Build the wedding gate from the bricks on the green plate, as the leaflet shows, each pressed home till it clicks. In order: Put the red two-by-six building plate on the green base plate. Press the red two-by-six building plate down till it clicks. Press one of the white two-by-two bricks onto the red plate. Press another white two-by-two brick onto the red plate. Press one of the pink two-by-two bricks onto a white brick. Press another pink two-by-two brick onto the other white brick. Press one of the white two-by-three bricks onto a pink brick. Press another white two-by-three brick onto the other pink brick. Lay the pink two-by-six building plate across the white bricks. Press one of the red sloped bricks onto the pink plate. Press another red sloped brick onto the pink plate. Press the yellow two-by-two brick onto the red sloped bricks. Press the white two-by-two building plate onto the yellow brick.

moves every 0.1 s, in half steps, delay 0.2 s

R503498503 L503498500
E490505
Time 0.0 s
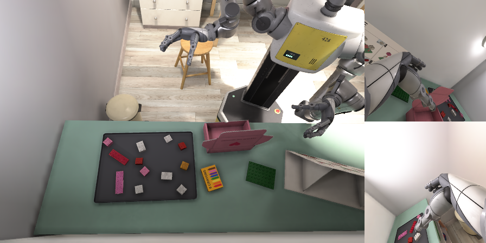C563 R498645397449537422415493553104t509490633i525612635m507613635r489613631e535591496 L620667342403520487489510599103t509510633i525388635m506387635r489387631e687743396

E465517
L503498503 E433531
E410542
E406544
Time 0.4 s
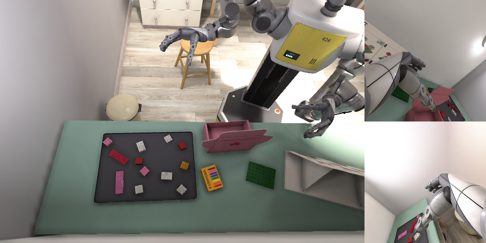C563 R498645397449537422415493553104t509490633i525612635m507613635r489613631e535591496 L620667342403520487489510599103t509510633i525388635m506387635r489387631e687743396

E426535
hold
hold
hold
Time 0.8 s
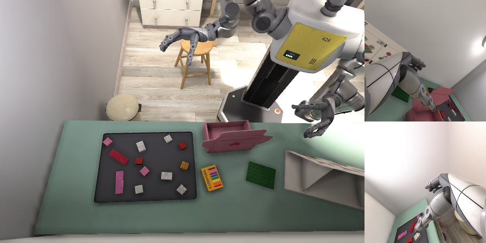C563 R498645397449537422415493553104t509490633i525612635m507613635r489613631e535591496 L620667342403520487489510599103t509510633i525388635m506387635r489387631e687743396

hold
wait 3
R504494501 L502496501
R504486501e497490497 L502488501e499490502
R502472501e497476497 L504474501e501476502
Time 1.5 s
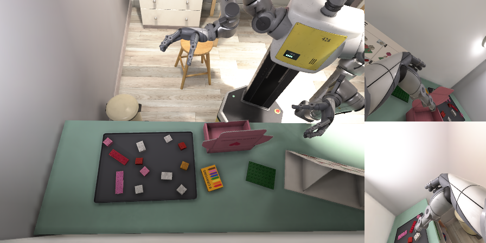C563 R498645397449537422415493553104t509490633i525612635m507613635r489613631e535591496 L620667342403520487489510599103t509510633i525388635m506387635r489387631e687743396

R501460502e497464497 L504462501e503462503
R503450503e500456500 L504452501e499454498
R504440501e503452503 L503442503e493448488
R504444501e502454501 L503444503e495450490
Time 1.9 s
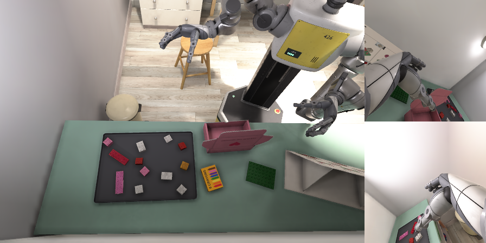C563 R497641397449537422415493553104t509490633i525612635m507613635r489613631e535586496 L620663342403520487489510599103t509510633i525388635m506387635r489387631e687738396

R504448501e500456500 L502448501e495452494
R501452502e498456499 L502454501e498454499
R501452502e498456499 L502454501e500456500
R503454503e497458497 L504454501e502456501
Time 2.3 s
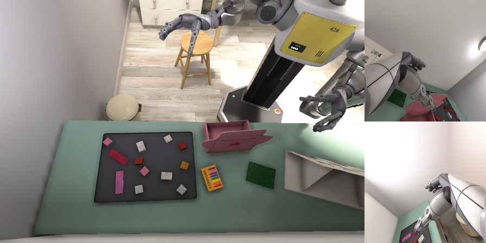C563 R498630397449537422415493553104t509490633i525612635m507613635r489613631e536577496 L620652342403520487489510599103t509510633i525388635m506387635r489387631e686728394

R504454501e497458497 L504454501e501456502
R504454501e497458497 L504456501e501456502
R504456501e497458497 L503458503e501458502
R504454501e497458497 L503456503e500458500
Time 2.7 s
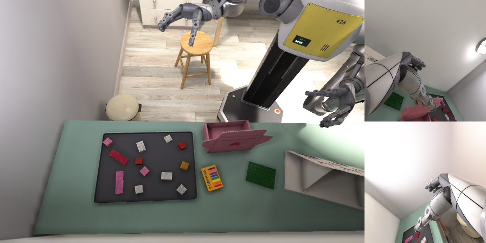C563 R498621397449537422415493553104t509490633i525612635m507613635r489613631e536567496 L620643342403520487489510599103t509510633i525388635m506387635r489387631e686719394

R503456503e497460497 L504456501e499458502
R503454503e496458499 L502454501e500456500
R503456503e495458496 L502456501e501456502
R502462501e492460493 L504462501e507460510
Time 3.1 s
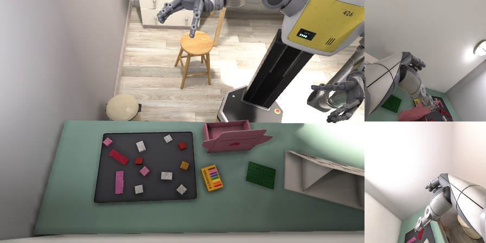C563 R498612397449537422415493553104t509490633i525612635m507613635r489613631e536558496 L620634342403520487489510599103t509510633i525388635m506387635r489387631e686710394

R504474501e490472493 L504476501e509472513
R504486501
hold
hold
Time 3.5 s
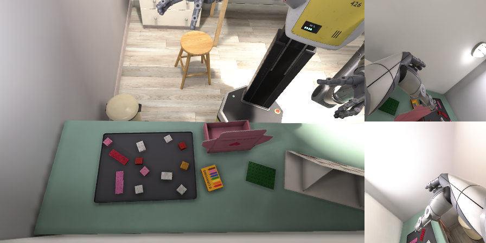C563 R498605397449537422415493553104t509490633i525612635m507613635r489613631e535550496 L620627342403520487489510599103t509510633i525388635m506387635r489387631e687702396

hold
R503496503
L503496503
R506506502499500496500
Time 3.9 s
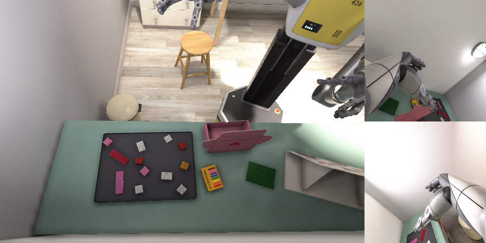C563 R498604397449537422415493553104t509490633i525612635m507613635r489613631e535550496 L620627342403520487489510599103t509510633i525388635m506387635r489387631e687702396

R511528499494500484500e491508495
R518558497489502468500e484514491
R528590498483504449500e476522489
R544616498476508431500e470530489
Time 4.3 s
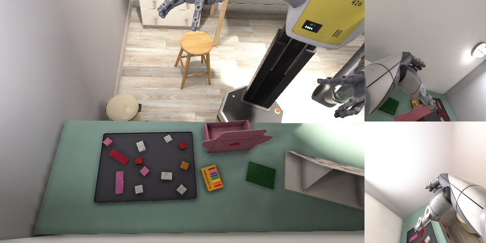C563 R499608396451539422415500553104t509490633i525612635m507613635r489613631e534551495 L620626343403520487489510599103t509510633i525388635m506387635r489387631e687702396

R565634500471516414500e465538490
R587642502465528398500e460548493 L504498501
R607642504461544383500e457558496
R624630505461562370500e456566500
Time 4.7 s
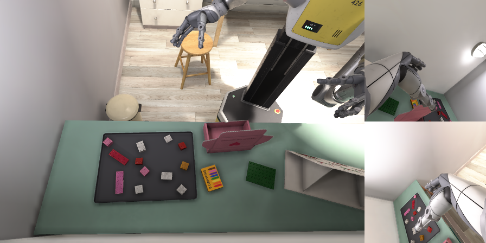C563 R509634396466545417433551555104t509490633i525612635m506613635r489613631e529557493 L620626342403520487489510599103t509510633i525388635m506387635r489387631e687702396

R631610501462580360500e458572507
R629582494465598355500e461580514
R613554483474616353500e463588520
R585530473483628351500
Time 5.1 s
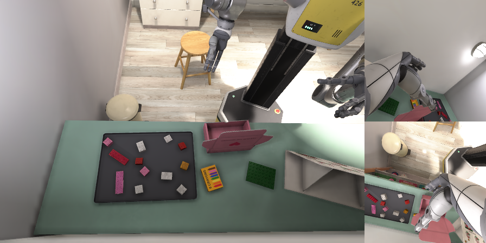C563 R533659396469550419529586542104t509490633i525612635m506613635r489613631e520569493 L620626342403520487489510599103t509510633i525388635m506387635r489387631e687702396

R545514465489638351500
R502508465494644357500
R460516472498646362500
R423528486502644371500
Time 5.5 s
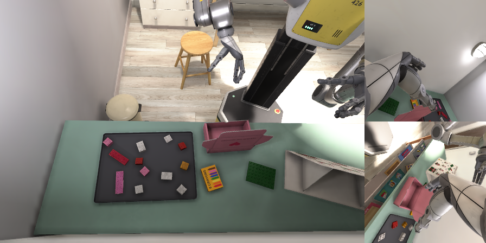C563 R548667391469577445593512464104t509490633i525612635m506613635r489613631e515583496 L620626342403520487489510599103t509510633i525388635m506387635r489387631e687702396

R396544505504642380500
R383560529505636395500
R384572550507626410500
R393578567507612427500e519544549
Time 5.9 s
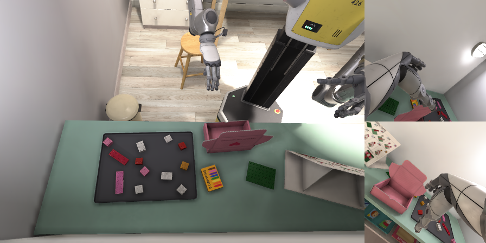C563 R532675390504593464502464407104t509490633i525612635m506613635r489613631e514601508 L620626342403520487489510599103t509510633i525388635m506387635r489387631e687702396

R410576574507596442500
R429566571507580456500
R449552560507560469500
R471532542505538483500e507508510
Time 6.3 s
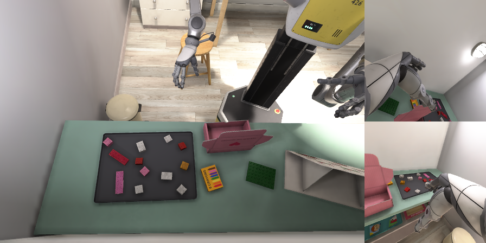C563 R512690403522588458425487435104t509490633i525612635m506613635r489613631e518610518 L620626342403520487489510599103t509510633i525388635m506387635r489387631e687702396

R488514521504518493500
hold
hold
R504498501499500502500
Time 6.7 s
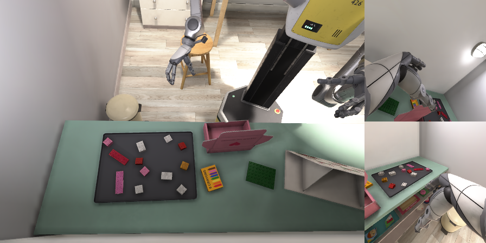C563 R507696410523586455411499454104t509490633i525612635m506613635r489613631e520613522 L620626342403520487489510599103t509510633i525388635m506387635r489387631e687702396

hold
B500498502
B500493506
B500487512
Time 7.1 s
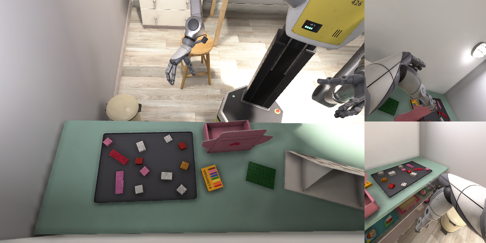C563 R507696410522587455411499454104t509490633i525612635m506613635r489613631e520613522 L620626342403520487489510599103t509510633i525388635m506387635r489387631e687702396

B500479519
B499472525
R499498502 B499466531
B500460536
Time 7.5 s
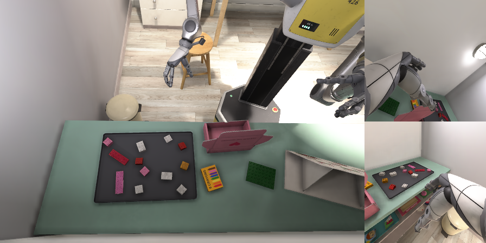C563 R503696405524587456413499451104t509490633i525612635m506613635r489613631e514613519 L620626343403520484485510598103t509510633i525388635m506387635r489387631e684702398

B501454542
B501449547
B500445551
B501440554
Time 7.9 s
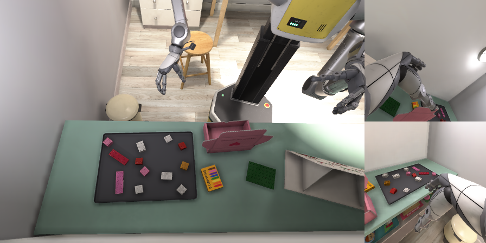C563 R495696394528587459419499441104t509490633i525612635m506613635r489613631e494613510 L617626345406520473475510596103t509510633i525388635m506387635r489387631e676702406

B501437557
B501434559
B501432562
B502431563
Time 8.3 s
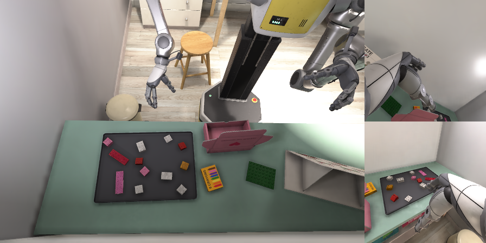C563 R484696377534587464429499430104t509490633i525612635m506613635r489613631e467613491 L613626347411520459460510591103t509510633i525388635m506387635r489387631e663702417

B502431563
B502431562
B501432562
B501433561
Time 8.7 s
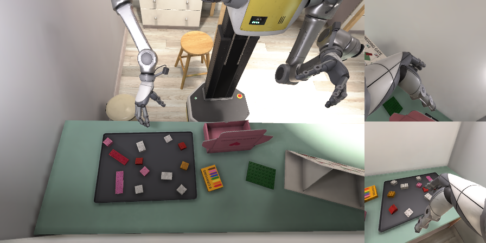C563 R476696355540587470443499418104t509490633i525612635m506613635r489613631e439613464 L608626348420520444444510583103t509510633i525388635m506387635r489387631e645702426

B501436559
B501439555
B501443552
B501447548
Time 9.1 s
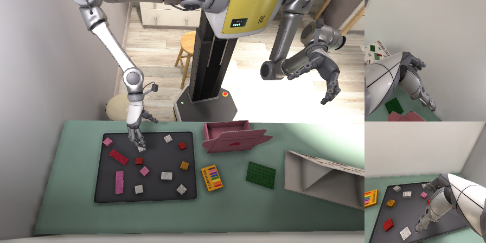C563 R472696333545587478458499409104t509490633i525612635m506613635r489613631e417613434 L603626349431520431431510572103t509510633i525388635m506387635r489387631e626702432

B501452543
B500458538
B500464533
B499470528
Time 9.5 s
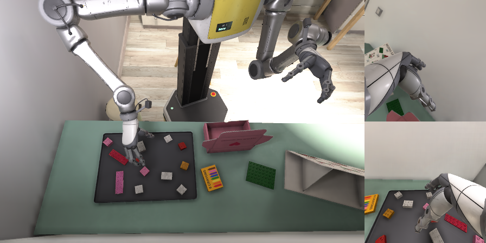C563 R472696315547587484470499405104t509490633i525612635m506613635r489613631e403613407 L599626348441520422422510562103t509510633i525388635m506387635r489387631e610702434

B499476521
B500484515
B500491508
hold
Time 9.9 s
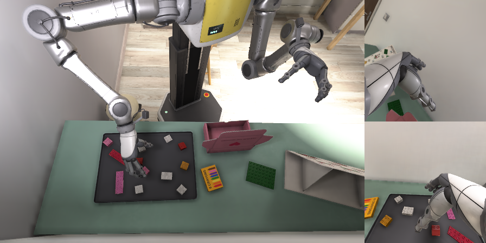C563 R472696306548587488477499403104t509490633i525612635m506613635r489613631e396613390 L597626348446520418418510556103t509510633i525388635m506387635r489387631e601702434

hold
hold
hold
hold
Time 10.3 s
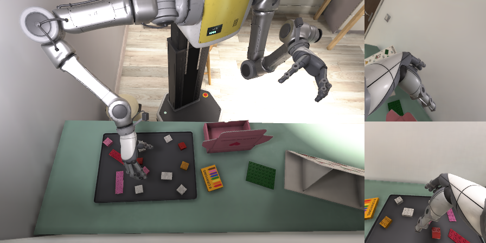C563 R473696305548587488478499402104t509490633i525612635m506613635r489613631e395613387 L598626349447520417417510555103t509510633i525388635m506387635r489387631e599702434

hold
hold
hold
hold
Ri499500500m500494500r500499500
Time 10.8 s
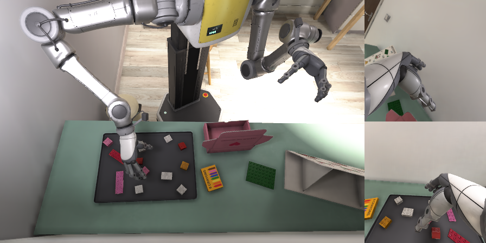C563 R473696305549587488478499402104t509490633i525612635m506613635r489613631e395613387 L597626348447520418417510555103t509510633i525388635m506387635r489387631e599702434

Ri496500500m499469495r499481501
Ri494500500m499443473r499449488
Ri493500500m500445454r500434456
Rm501468453r501452446
Rm501490475r502481458
